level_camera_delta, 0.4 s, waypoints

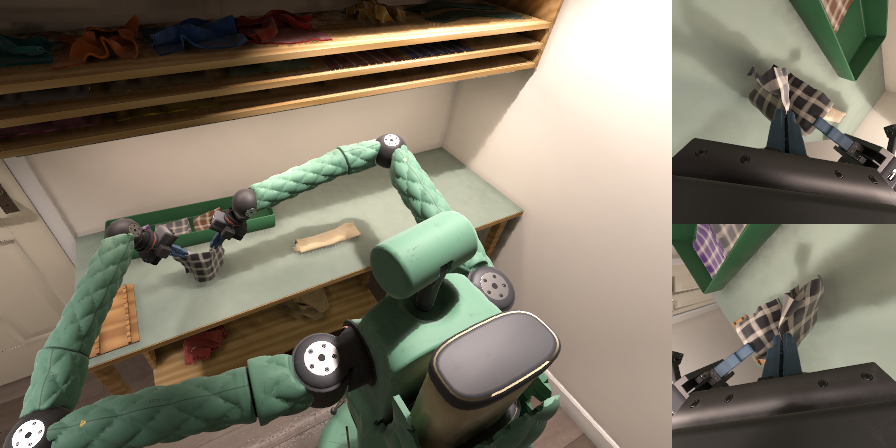R -371 898 858, -59 80 -11, 79 60 13, 2. L -462 897 811, 45 79 41, 58 -61 54, 2. Base. Camera 1045, 3 68 74, 100 -4 0

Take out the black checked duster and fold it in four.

R480503493499473506498 L501504503504527496498 B500500500
